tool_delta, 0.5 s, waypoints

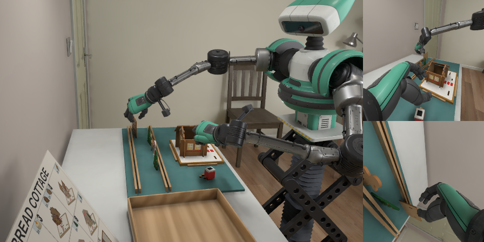R -176 452 1357, -15 71 69, -93 14 -34, 19, tips 15 30 125, 24 64 125, 6 64 125, -10 40 66, -21 39 59. L 116 420 1057, 13 72 69, 82 31 -47, 42, tips 15 -18 124, 24 -76 125, 7 -76 125, -10 -40 66, -22 -39 59. Base. Camera 1387, 1 32 95, 100 -5 0

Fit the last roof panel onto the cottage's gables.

R520500517496466517499t500500500i500500500m500499500r500500499l500500500 L500500500500500500499t500500500i500500500m500500500r500500500l500499500 B500500500
